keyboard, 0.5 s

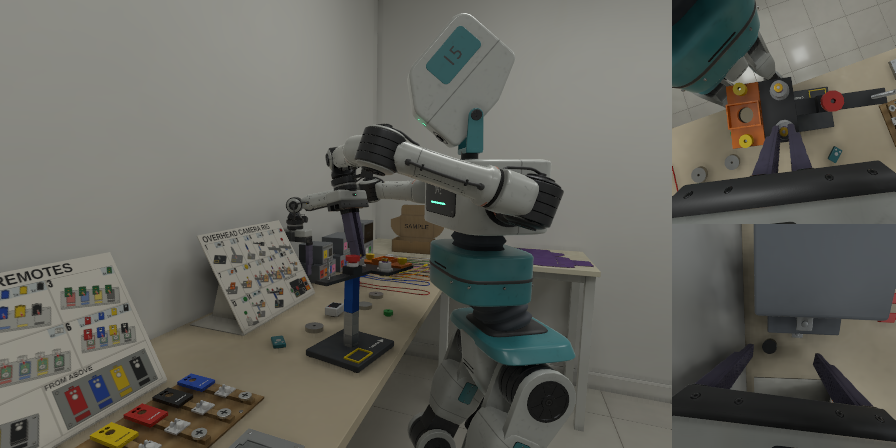R -159 370 1526, 0 100 0, 87 0 -50, 111. L 58 202 1028, 19 96 -18, -59 -4 -81, 15. Base. Camera 429, 0 12 99, 100 0 0

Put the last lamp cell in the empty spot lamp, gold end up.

R> a1 f20 L> r2 w1 z15
